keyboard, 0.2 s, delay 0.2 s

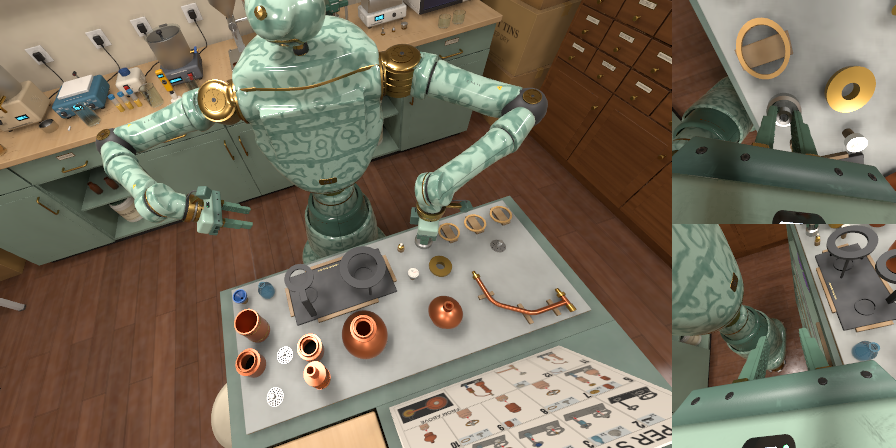R -328 633 466, 71 67 21, 28 1 -96, 42. L 154 757 443, 1 100 0, -23 0 -97, 20. Base. Camera 804, -11 83 55, 99 13 0

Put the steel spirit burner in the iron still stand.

R> d4 f9 s21 e2 L> a1 r11 s1 x10
